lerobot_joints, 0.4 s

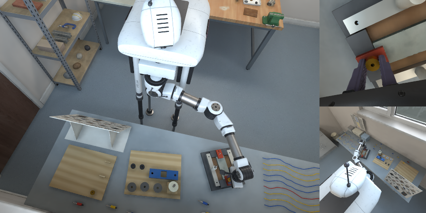R joints -85 87 92 58 91 86 103, 615 547 69, 0 1 -100, -97 -22 0, 24. Torso joints 672. Base. Camera 888 140 1284, -48 -8 -87, -22 98 3
{"j1.pos": -84.7, "j2.pos": 87.4, "j3.pos": 92.5, "j4.pos": 58.4, "j5.pos": 91.3, "j6.pos": 86.3, "j7.pos": 103.3, "grip.pos": 22, "t1.pos": 672.4, "forward.pos": 0.0, "left.pos": 0.0, "turn_left.pos": 0.0}

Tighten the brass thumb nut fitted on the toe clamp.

{"j1.pos": -84.4, "j2.pos": 87.6, "j3.pos": 93.1, "j4.pos": 57.9, "j5.pos": 90.6, "j6.pos": 86.2, "j7.pos": 155.0, "grip.pos": 0, "t1.pos": 672.4, "forward.pos": 0.0, "left.pos": -0.1, "turn_left.pos": 0.0}
